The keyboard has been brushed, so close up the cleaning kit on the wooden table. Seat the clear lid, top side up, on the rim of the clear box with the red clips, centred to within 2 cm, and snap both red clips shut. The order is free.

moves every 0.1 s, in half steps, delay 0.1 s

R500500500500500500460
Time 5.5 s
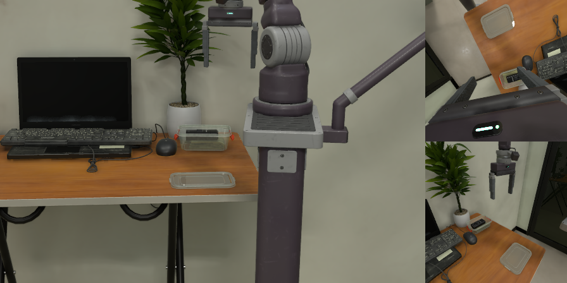C515 R511578711500600500400500509110e522478660

R500508493500498500460
R501522479500496500460
R502540463500496500500
R501556449500494500460
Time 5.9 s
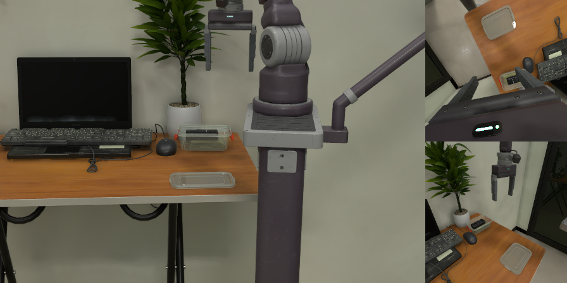C515 R511580709500600500400500507089e522478659

R503570436500494500460
R502580428500492500460
R503586424500492500500
R503586424500494500500
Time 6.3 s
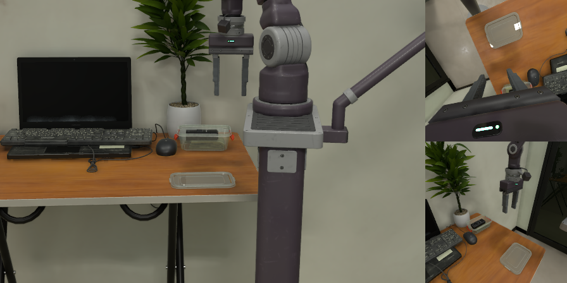C515 R512596696500600500400500502047e519478659

R502588426500494500500
R502592428499492502500
R502594433499492502500
R502594437500494500500
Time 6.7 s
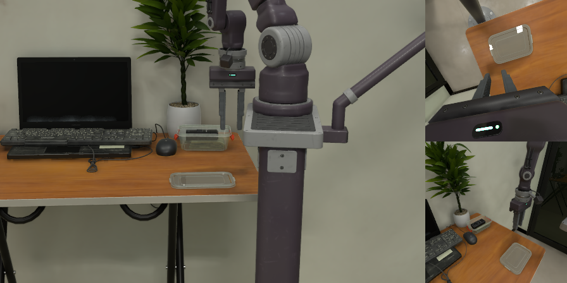C515 R512614681500600500400500497030e509485665

R502590444500494500500e443594564
R501582458500492500500e467594567
R502564475500492500500
R500548486
